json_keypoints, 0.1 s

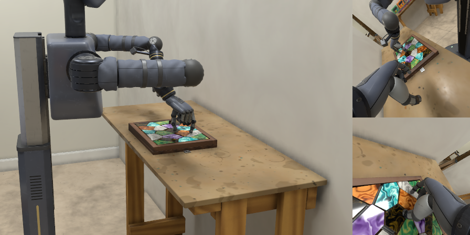R 452 14 48, 0 -1 -100, 79 -61 0, 34, tips 15 13 125, 15 79 126, 7 44 64, -10 42 58, -21 41 52. L 409 315 132, 0 -1 -100, 0 100 -1, 47, tips 15 -4 124, 15 -89 125, 6 -43 74, -10 -40 66, -21 -39 60. Base. Camera -54 -1759 623, 25 93 -28, 97 -26 1
{"right": {"points": [452.5, 14.9, 167.6, 431.0, 30.8, 47.6, 473.7, -2.2, 47.7], "thumb": [14.6, 12.6, 124.5], "index": [15.2, 79.0, 125.7], "middle": [6.7, 43.9, 64.4], "ring": [-9.7, 41.9, 57.6], "little": [-21.4, 41.5, 52.2]}, "left": {"points": [409.9, 315.8, 252.4, 409.5, 348.6, 132.2, 409.5, 281.7, 132.6], "thumb": [15.0, -4.1, 124.1], "index": [15.0, -88.5, 125.3], "middle": [6.4, -43.4, 73.8], "ring": [-9.6, -40.0, 65.9], "little": [-21.4, -39.0, 59.6]}, "base": [0.0, 0.0, 0.000]}

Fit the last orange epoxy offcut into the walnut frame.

{"right": {"points": [452.7, 15.0, 167.7, 427.8, 33.3, 47.6, 477.2, -4.8, 47.7], "thumb": [14.7, 7.4, 124.5], "index": [15.2, 85.8, 125.7], "middle": [6.7, 43.9, 70.4], "ring": [-9.8, 40.9, 61.6], "little": [-21.4, 40.0, 55.2]}, "left": {"points": [410.0, 315.6, 252.4, 409.6, 348.5, 132.2, 409.6, 281.5, 132.5], "thumb": [14.9, -4.2, 124.1], "index": [15.0, -88.7, 125.3], "middle": [6.4, -43.5, 73.8], "ring": [-9.6, -40.2, 65.6], "little": [-21.3, -39.1, 59.0]}, "base": [-0.1, 0.0, 0.000]}
